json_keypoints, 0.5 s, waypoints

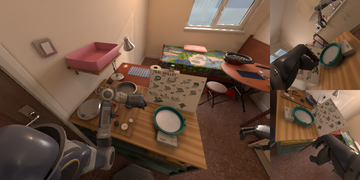R 413 -476 183, 0 0 -100, 65 76 0, 34, tips 15 23 124, 24 71 125, 6 72 125, -10 41 66, -21 39 60. L 447 73 200, 32 -40 -86, -17 87 -46, 0, tips 14 -40 124, 23 -48 125, 7 -50 125, -10 -41 61, -22 -40 55. Base. Camera 111 22 675, 69 21 -69, 30 -96 0
{"right": {"points": [413.8, -476.0, 302.6, 395.9, -496.4, 182.6, 430.9, -455.5, 182.5], "thumb": [15.1, 22.5, 124.5], "index": [23.7, 71.3, 125.3], "middle": [6.4, 71.5, 125.4], "ring": [-9.7, 40.7, 66.1], "little": [-20.8, 39.1, 59.8]}, "left": {"points": [408.4, 121.2, 303.1, 445.1, 82.1, 195.2, 448.4, 64.7, 204.5], "thumb": [14.1, -40.2, 124.5], "index": [23.1, -47.9, 124.8], "middle": [6.6, -50.5, 124.7], "ring": [-10.3, -41.0, 61.3], "little": [-21.7, -40.5, 55.3]}, "base": [0.0, 0.0, 0.000]}

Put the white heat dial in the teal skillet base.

{"right": {"points": [413.7, -475.9, 302.8, 395.8, -496.4, 182.9, 430.9, -455.5, 182.7], "thumb": [15.1, 22.4, 124.5], "index": [23.8, 71.0, 125.5], "middle": [6.3, 71.7, 125.4], "ring": [-9.7, 40.8, 65.7], "little": [-20.5, 39.0, 59.9]}, "left": {"points": [424.6, 123.3, 304.4, 458.3, 92.3, 193.0, 461.5, 74.1, 200.8], "thumb": [14.7, -44.7, 123.1], "index": [23.9, -48.9, 124.8], "middle": [5.9, -49.2, 123.6], "ring": [-10.5, -41.1, 61.3], "little": [-21.5, -40.4, 54.7]}}
